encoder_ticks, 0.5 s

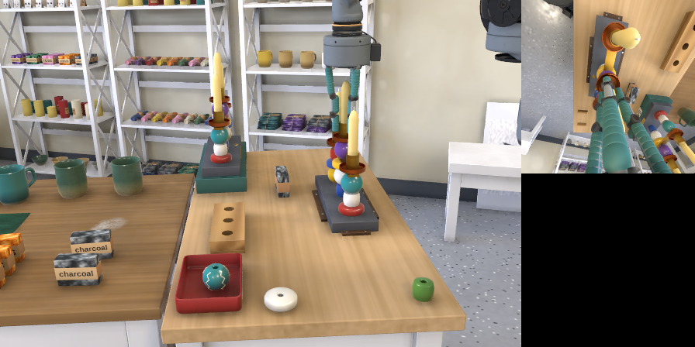R joints -36 48 47 90 -13 50 141, 594 5 197, 0 0 -100, -23 97 1, 26. Torso joints 873. Base. Camera -155 914 519, 71 -61 -35, -66 -75 -3
1637,2598,2583,3076,1902,2616,3654,26,873,0,0,2048

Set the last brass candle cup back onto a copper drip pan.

1675,2549,2572,3098,1903,2604,3370,36,874,0,0,2048
